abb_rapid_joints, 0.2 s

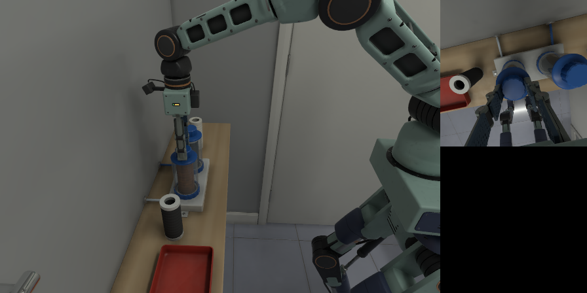R joints -18 48 -33 72 26 67 157, 635 0 193, 0 0 -100, 14 -99 0, 45. Torso joints 383. Base. Camera 434 610 611, 13 -83 -55, -99 -16 0
MoveAbsJ [-18.4,47.7,-32.5,72.0,25.7,67.2,156.6], vmax, fine, tool0;
g_MoveTo 44.7;
Set_torso [383.3];
Set_base [0.0,0.0,0.0];

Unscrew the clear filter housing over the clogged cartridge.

MoveAbsJ [-16.5,46.4,-28.6,72.4,22.4,66.0,139.5], vmax, fine, tool0;
g_MoveTo 35.0;
